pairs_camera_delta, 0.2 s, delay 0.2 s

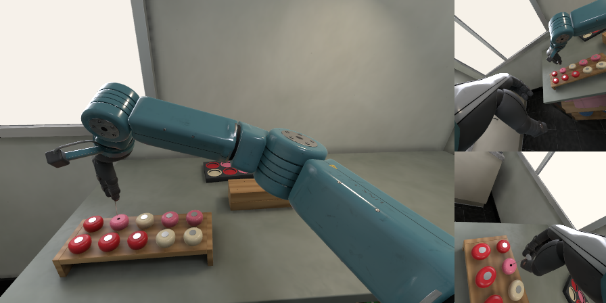R -249 89 470, 0 91 41, -64 -32 70, 6, tips 15 36 124, 23 57 125, 7 57 124. L -259 46 118, 0 91 41, 55 34 -76, 66, tips 15 -7 124, 21 -87 126, 4 -87 125. Base. Head -34 24. Camera 418, 0 -91 -41

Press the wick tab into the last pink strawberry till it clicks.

R: position x=+0 y=+13 z=+5 grip=+1 thumb thumb_x=+0 thumb_y=+0 thumb_z=+0 index index_x=+0 index_y=+0 index_z=+0 middle middle_x=+0 middle_y=+0 middle_z=+0 | L: position x=+0 y=+0 z=+0 thumb thumb_x=-1 thumb_y=+0 thumb_z=+0 index index_x=+0 index_y=+0 index_z=+0 middle middle_x=+0 middle_y=+0 middle_z=+0 | base forward=+0 left=+0 turn_left=+0.0
